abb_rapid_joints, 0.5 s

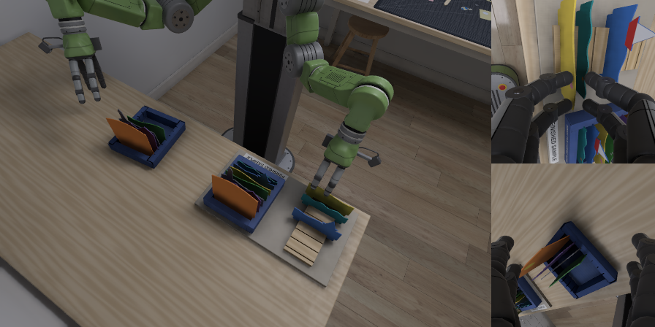R joints 24 -24 73 73 152 142 -117, 487 -257 979, 31 35 -89, -56 -68 -46, 126, tips 19 -74 147, 18 74 147, -18 74 147, -18 -74 147. L joints 52 -40 59 99 153 127 -90, 344 410 910, 39 1 -92, 92 1 39, 12, tips 18 20 146, 18 -8 146, -18 -8 147, -18 20 147. Torso joints 724. Base. Camera 811 417 1574, -50 -26 -82, -54 84 6
T_ROB_R: MoveAbsJ [24.0,-24.2,72.5,73.4,152.4,142.5,-117.4], vmax, fine, tool0;
T_ROB_R: g_MoveTo 126.1;
T_ROB_R: Set_thumb [18.9,-74.2,147.1];
T_ROB_R: Set_index [18.4,73.6,146.9];
T_ROB_R: Set_middle [-18.4,74.4,146.9];
T_ROB_R: Set_ring [-18.4,-74.0,146.6];
T_ROB_L: MoveAbsJ [51.8,-40.0,58.8,98.5,152.5,127.2,-90.1], vmax, fine, tool0;
T_ROB_L: g_MoveTo 12.0;
T_ROB_L: Set_thumb [18.4,19.8,146.5];
T_ROB_L: Set_index [18.4,-8.1,146.4];
T_ROB_L: Set_middle [-18.4,-8.0,146.6];
T_ROB_L: Set_ring [-18.4,19.7,147.1];
Set_torso [724.1];
Set_base [0.0,0.0,0.0];

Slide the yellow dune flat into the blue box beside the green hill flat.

T_ROB_R: Set_thumb [18.8,-74.1,147.2];
T_ROB_R: Set_index [18.4,73.6,147.1];
T_ROB_R: Set_middle [-18.4,74.3,146.9];
T_ROB_R: Set_ring [-18.4,-74.6,146.9];
T_ROB_L: MoveAbsJ [52.5,-39.9,55.4,98.9,155.2,123.0,-88.7], vmax, fine, tool0;
T_ROB_L: Set_thumb [18.4,20.3,146.5];
T_ROB_L: Set_index [18.4,-7.4,146.9];
T_ROB_L: Set_middle [-18.4,-8.1,146.6];
T_ROB_L: Set_ring [-18.4,19.8,147.0];
Set_base [-0.1,0.0,0.0];
